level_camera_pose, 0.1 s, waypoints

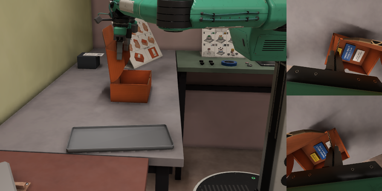R -75 274 1489, -6 100 5, 39 -3 92, 2. L -94 273 1291, -6 100 -2, -2 2 100, 2. Base. Camera 465, 0 32 95, 100 -1 0
R481569622494600505539497592002 L476568573494600498498502600002 B500500500

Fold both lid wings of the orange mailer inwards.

R481569623496600504540498591000 L476569573494600498497502600000
